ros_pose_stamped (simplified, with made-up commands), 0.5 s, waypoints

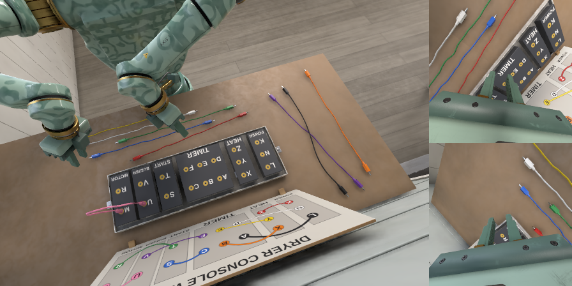R 497 -266 980, 21 -32 -92, -80 49 -35, 24. L 505 37 975, 26 26 -93, 82 45 35, 24. Base. Camera 790 62 1534, -35 10 -93, 31 95 -2
right_pose: {position: {x: 0.4970, y: -0.2663, z: 0.9799}, orientation: {x: -0.465, y: 0.864, z: -0.195, w: 0.017}}
right_gripper: {position: 0.0245}
left_pose: {position: {x: 0.5046, y: 0.0369, z: 0.9748}, orientation: {x: 0.494, y: 0.849, z: 0.180, w: 0.046}}
left_gripper: {position: 0.0245}
base: {forward: 0.0000, left: 0.0000, turn_left: 0.000}

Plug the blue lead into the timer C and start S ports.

right_pose: {position: {x: 0.4270, y: -0.2763, z: 0.9124}, orientation: {x: -0.572, y: 0.719, z: -0.379, w: -0.112}}
left_pose: {position: {x: 0.4287, y: 0.1237, z: 0.9108}, orientation: {x: 0.571, y: 0.720, z: 0.377, w: -0.114}}
base: {forward: -0.0001, left: 0.0000, turn_left: 0.000}
